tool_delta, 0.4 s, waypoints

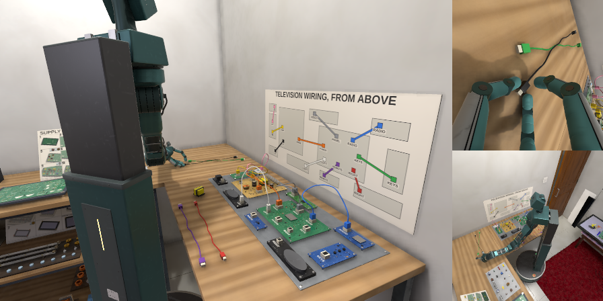R -292 471 1385, 72 64 28, 61 -39 -69, 26, tips 0 -21 153, 18 10 153, -19 11 153. Base. Camera 1294, -1 28 96, 100 5 0

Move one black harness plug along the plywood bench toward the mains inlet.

R500500506500499501499t500500500i500500500m500500500 B500500499
